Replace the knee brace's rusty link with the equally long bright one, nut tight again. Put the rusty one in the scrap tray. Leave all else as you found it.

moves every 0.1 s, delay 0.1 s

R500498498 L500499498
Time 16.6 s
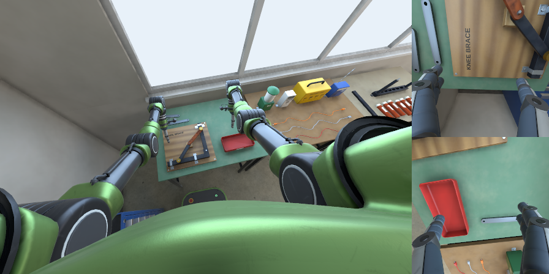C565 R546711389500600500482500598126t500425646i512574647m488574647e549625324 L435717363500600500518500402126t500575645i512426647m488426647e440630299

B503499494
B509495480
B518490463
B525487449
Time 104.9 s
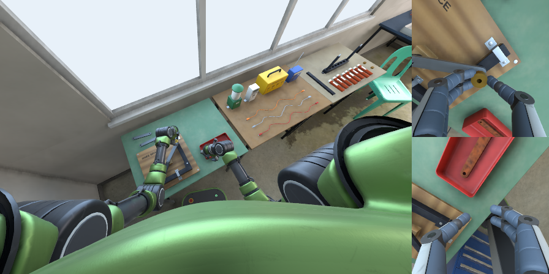C564 R509720318500600500594500466035t500473645i512525646m488525646e564655235 L448732353499600496528505596018t500518644i512484645m488482645e446656254

L500506499
L500506499
L500505499
L500504499
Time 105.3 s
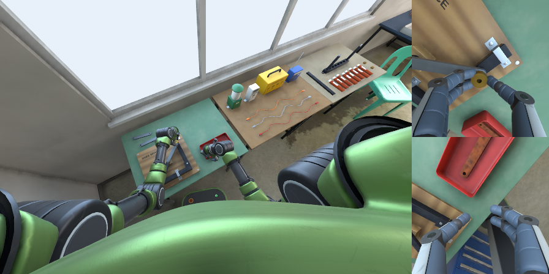C564 R509720318500600500594500466035t500473645i512525646m488525646e564655235 L448735353499600495528505596018t500518644i512484645m488482645e446655255

hold
hold
hold
L501500499500511500500
L501500499500524500500
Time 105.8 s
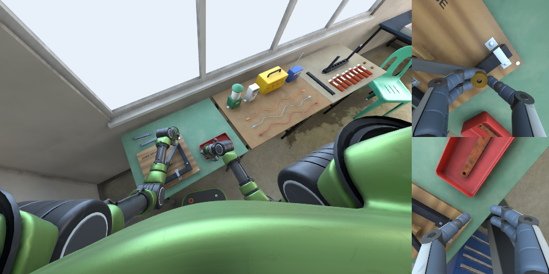C564 R509720318500600500594500466035t500473645i512525646m488525646e564655235 L448735353499600496529505596018t500518644i512484645m488482645e445655255

L501500498500541500500
L501500498500554500500
L501500498500562500500
L502500498501565499500
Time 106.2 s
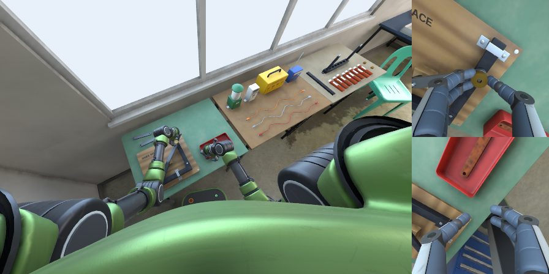C564 R509720318500600500594500466035t500473645i512525646m488525646e564655235 L448735353496600497571505570018t500518644i512484645m488482645e444654260

L501500498500566499500
L501500498500566499500
L501500498500566500500
L500500498500566500500
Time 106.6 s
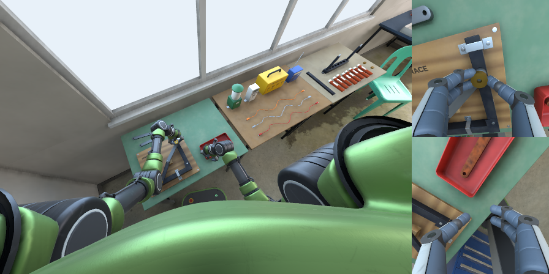C564 R509720318500600500594500466035t500473645i512525646m488525646e564655235 L449735352495600501600505499018t500518644i512484645m488482645e442650272

L500500498500566500500
L500500498499566500500
L500500498499566500500
L499500498500566501500
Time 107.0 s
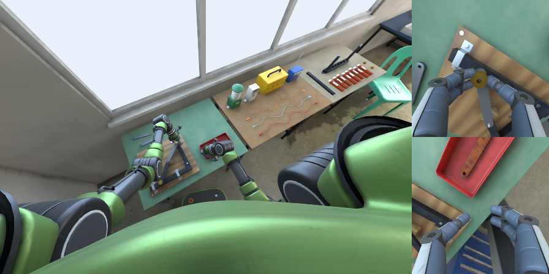C564 R509720318500600500594500466035t500473645i512525646m488525646e564655235 L448735352497600504569505428018t500518644i512484645m488482645e443643284

L499500498500566501500
L499500498500566501500
L499500499500566501500
L499500499500566501500
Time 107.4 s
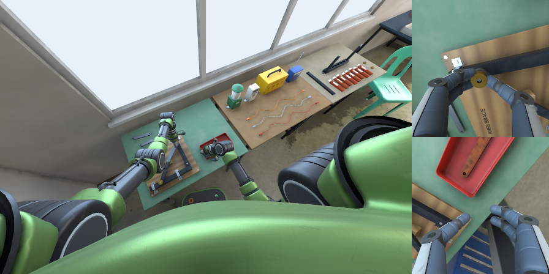C564 R509720318500600500594500466035t500473645i512525646m488525646e564655235 L448735351501600505497505400018t500518644i512484645m488482645e447641288

L499500499501566501500
L499500500501567501500
L500500500501567501500
L500500500501567501500
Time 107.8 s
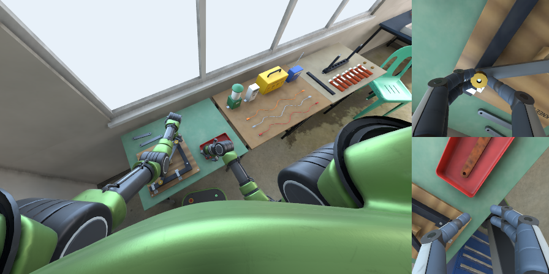C564 R509720318500600500594500466035t500473645i512525646m488525646e564655234 L448735351505600503427506432018t500518644i512484645m488482645e451645281

L500500500502567501500
L500500500502567501500
L501500500502567501500
L501500500502567501500
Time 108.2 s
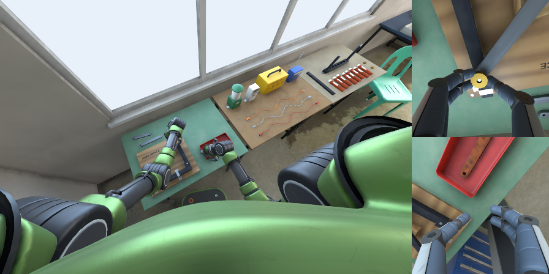C564 R509720318500600500594500466035t500473645i512525646m488525646e564655235 L448735352506600499400506504018t500518644i512484645m488482645e451651269

L501500500502567501500
L501500500502566500500t500477489i500516494
L502500500502563500500
L502500500502560500500
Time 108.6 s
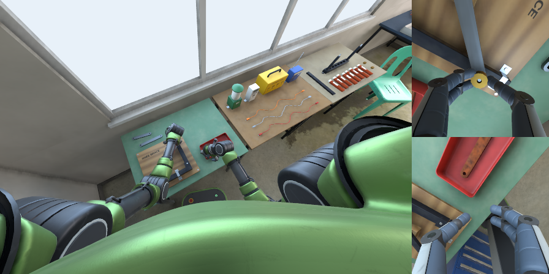C564 R509720318500600500594500466035t500473645i512525646m488525646e565655235 L448735352504600495433506574018t500518644i512484645m488482645e448655258

L501500500502545500500
L501500500502526500500
L501500499502510500500
hold
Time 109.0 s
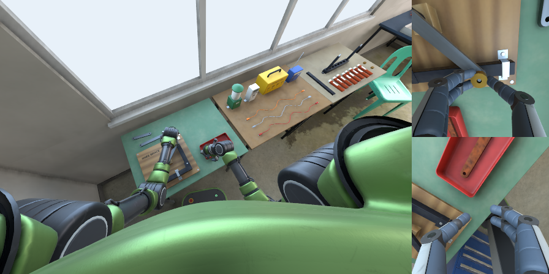C564 R509720318500600500594500466035t500473645i512525646m488525646e564655235 L448735353501600495475505597018t500518644i512484645m488482645e447655255

hold
Lt500479491i500515495m500517494
L501499499501498500500t500490497i500507498m500508498
L500499499501489500500t500501500i500499500m500499500
L500499499500477500500t500502500i500498500m500499500
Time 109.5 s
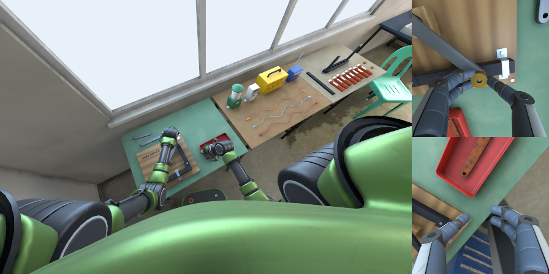C564 R509720318500600500594500466035t500473645i512525646m488525646e564655235 L448735353501600495475505597019t500519645i512483646m488481646e447655255

L501499499500460499500t500502500i500497500m500497500
L501498499500446500500t500503500i500496500m500496500
L500498499501438501500t500505500i500492500m500495500
L500498500501435501500t500506500m500495500
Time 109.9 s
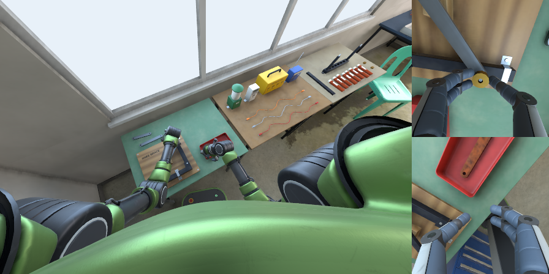C564 R509720318500600500594500466035t500473645i512525646m488525646e564655235 L448735352504600496432506573028t500524645i512480646m488478646e449654260

L500498500501434501500t500505500i500495501m500496501
L500497500500434501500t500502501
L500497500500434501500
L500498500499434500500i500499500
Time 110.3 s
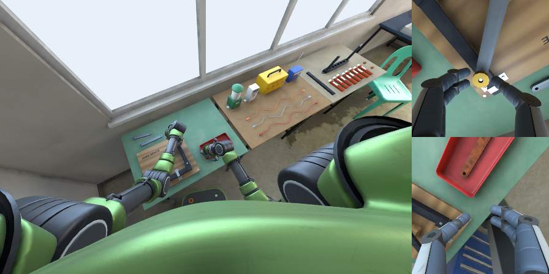C564 R509720318500600500594500466035t500473645i512525646m488525646e564655235 L448735352505600500400505503038t500529645i512474647m488474646e451650272

L499498499499434500500
L499498499499434500500
L500498499499434500500
R500499498 L500498498499434500500
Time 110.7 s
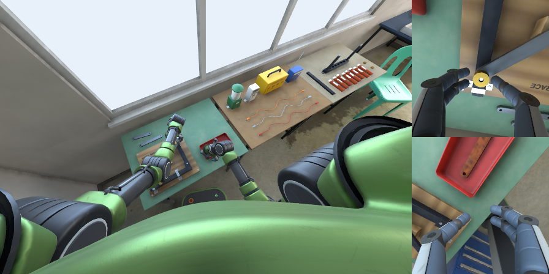C564 R509720318500600500594500466035t500473645i512525646m488525646e564655235 L448735352504600504428505431038t500528646i512473647m488473647e450643284

L500498498499435500500
L499498498499435500500
L499499499500435500500
L499499499500434500500
